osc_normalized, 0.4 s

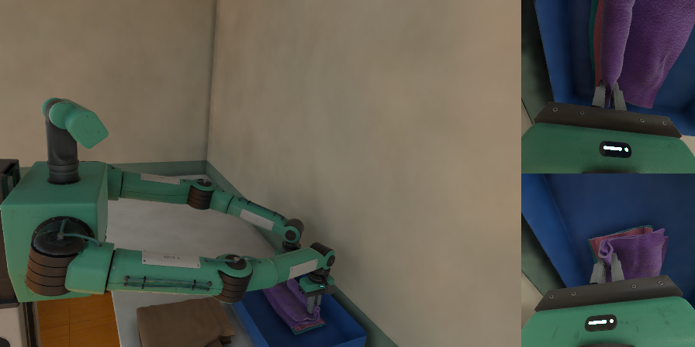R 813 -111 62, 3 0 -100, -99 -15 -3, 11. L 785 65 60, 2 0 -100, -99 -13 -2, 11. Base. Camera 248 -1048 889, 31 90 -32, 95 -29 11

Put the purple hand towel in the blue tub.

[0.014, 0.000, -0.017, 0.006, -0.004, 0.000, 0.88, 0.010, -0.004, -0.019, -0.008, 0.010, 0.000, 0.89, 0.000, 0.000, 0.000]
